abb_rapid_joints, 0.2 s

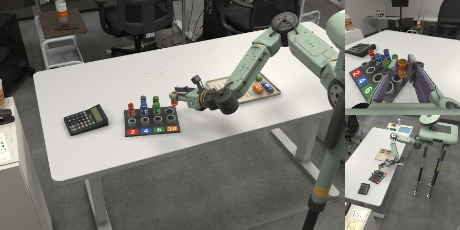R joints 3 100 -112 126 16 -88 -65, 650 412 110, 85 41 -33, 43 -90 0, 25. Torso joints 607. Base. Camera -512 848 956, 75 -27 -61, -35 -94 -1
MoveAbsJ [3.1,100.5,-111.7,126.1,15.6,-87.8,-65.5], vmax, fine, tool0;
g_MoveTo 25.1;
Set_torso [606.6];
Set_base [0.0,0.0,0.0];

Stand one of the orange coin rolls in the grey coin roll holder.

MoveAbsJ [0.0,99.5,-113.3,123.3,14.5,-88.5,-64.7], vmax, fine, tool0;
g_MoveTo 15.6;
Set_base [-0.1,0.2,0.0];
